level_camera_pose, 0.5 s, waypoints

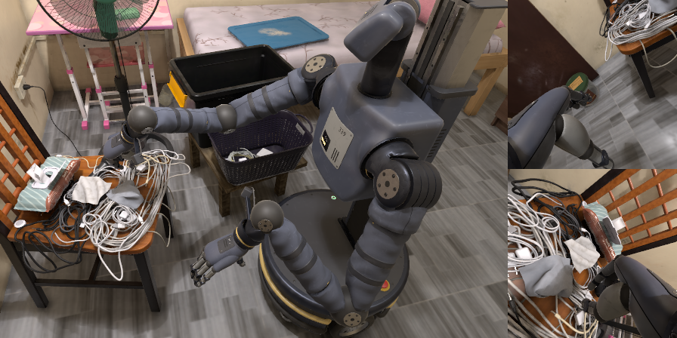R -342 755 779, 6 95 32, -98 11 -14, 7, tips 15 31 124, 15 62 126, 6 43 74, -10 41 66, -21 39 60. L -39 802 472, 0 100 0, 97 0 26, 96, tips 15 12 123, 21 -106 124, 4 -106 125, -13 -107 122, -28 -104 102. Camera 1317, 4 69 72, 100 -6 0
R414689445506595532402511486007t500500500i500500500m500500500r500500500l500500500 L490701368500600500597500526096t500500500i500500500m500500500r500500500l500500500

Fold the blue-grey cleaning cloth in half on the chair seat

R412691438499586552412524459007i500501500
